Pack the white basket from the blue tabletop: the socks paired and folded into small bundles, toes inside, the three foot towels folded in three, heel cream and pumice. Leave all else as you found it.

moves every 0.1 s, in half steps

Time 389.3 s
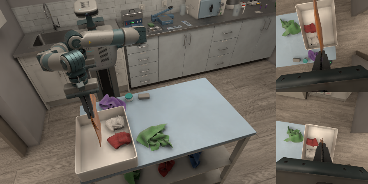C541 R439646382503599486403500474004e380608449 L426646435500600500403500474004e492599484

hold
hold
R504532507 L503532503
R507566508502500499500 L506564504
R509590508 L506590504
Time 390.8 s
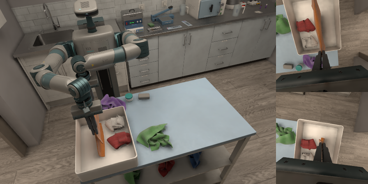C541 R436678382504599488403500474004e367625442 L422678434500600500404500474004e495615478

R457544491 L459544491
R452546489 L452546489
R448546488 L448548488
R443544487 L443546487
R441544488 L443544487
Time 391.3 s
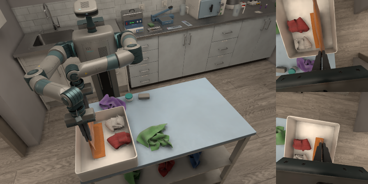C541 R425687379504599488403501474004e357631440 L411687431500600501404500474004e486621475

R443546487 L443544487e441526486
R446544489 L443544487
R448542488 L448542488
R451540491 L452540489
R457536491 L459538491
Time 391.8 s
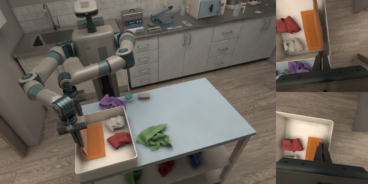C541 R414697376504599488403501474004e347637439 L400697428500600501404500474004e474626472

R464534493 L464534493
R473530496 L473530496
R482526497501500502500 L482528497
R491522499498500507500 L493524498497500505500
R498518501497500511500 L498520501496500512500
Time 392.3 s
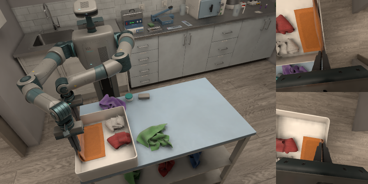C541 R409703374502599488403499474004e343640439 L395703427499600500404499474004e468631471

R503516503494502519500 L503516503494500519500
R506512506493504523500 L508512506493500523500
R506506506494502519500 L506506504494500519500
L504502505497500511500
R501498502497500505500
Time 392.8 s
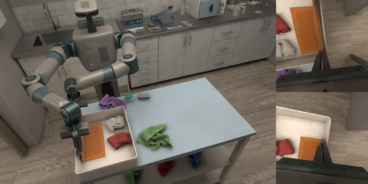C541 R410705375490598485404487475004e349640439 L396706427487599496404487474004e478635471

L499498503501500502500
hold
hold
hold
hold
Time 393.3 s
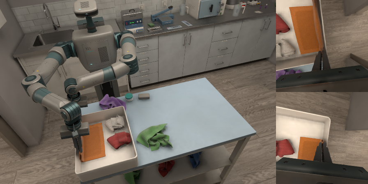C541 R410705375490598484404486476004e350640439 L396706427487599497404487474004e479635471

R503498503
R508498504 L503498503
hold
hold
hold
hold
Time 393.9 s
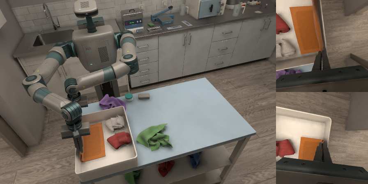C541 R411706375490598484404486476004e351640439 L396706427487599497404487474004e479635471

R501498504501500502500 L503498503499500503500
R511498507499502509500 L512498504497500509500
R522500509495502516500 L524500509495500516500e559510508
R531500511492502522500 L533500510493500523500e582516513
R535502511491502524500 L536502513494500525500e590526516
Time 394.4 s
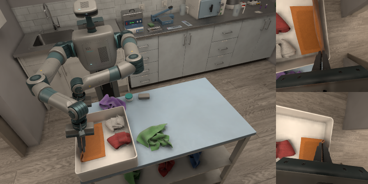C541 R414706376482597483405478477004e357639439 L400706428479598494406478474004e487636472

R534502512491504524500 L534502512494500525500
R529504511491504524500 L531504511494502525500
R529506511489504525500 L531508511493502523500
R528506509489504523500 L531508511494500525500
R529508511489504523500 L529508511494500525500
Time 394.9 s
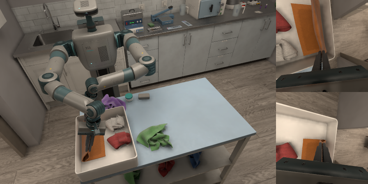C541 R420707377466591477410461482004e371638441 L406707430462592490411461476004e504643477

R527510512489504523500 L528510509494500525500
R527512512489504523500 L527512510494500525500
R525512511489504523500 L526514508493500523500
R524514509491504522500 L524514509493500523500
R522516509490502520500 L524516509494500521500
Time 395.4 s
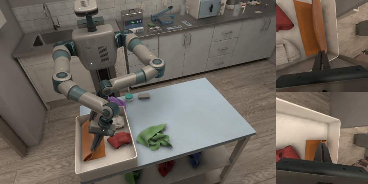C541 R426710379452583472416447487004e387641444 L412710431448584486419446478004e519653484

R522518509489502518500 L522518509494500521500
R522518509489502518500 L522518509494500519500
R520518508491504516500 L522520508495500516500
R518518509492504515500 L520520508495500516500
R511512507493502511500 L513514506
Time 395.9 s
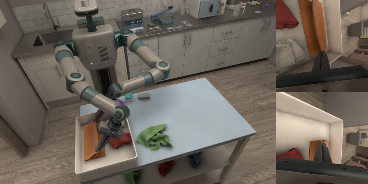C541 R431715380442575469423437493004e401647451 L417715433438576483426435480004e528662491

hold
R499500504
hold
hold
hold
hold
